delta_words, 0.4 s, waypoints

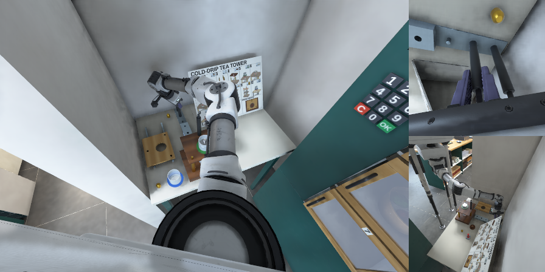R -144 619 662, 26 91 31, -77 0 64, 18. Base. Head 9 54. Camera 1450, 0 81 59, 100 0 0

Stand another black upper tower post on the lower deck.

R up 8 close 17 B500500500
